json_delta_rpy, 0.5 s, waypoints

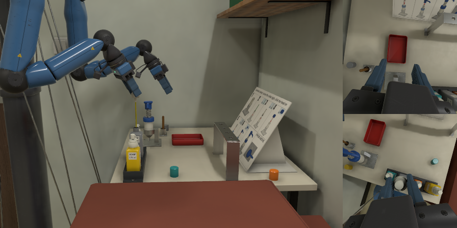R 345 -76 289, 45 23 -86, 44 -90 -1, 30. L 479 181 260, 50 -5 -86, -9 -100 0, 56. Base. Camera 449 -1266 466, 3 98 -22, 100 -3 -1

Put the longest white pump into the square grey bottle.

{"right": {"position": {"x": -0.2, "y": 0.0, "z": -76.2}, "rotation": {"roll": -0.2, "pitch": -0.2, "yaw": 0.1}, "grip": 0.25}, "left": {"position": {"x": 0.8, "y": 0.2, "z": -0.5}}, "base": {"forward": 0.0, "left": -0.1, "turn_left": 0.0}}
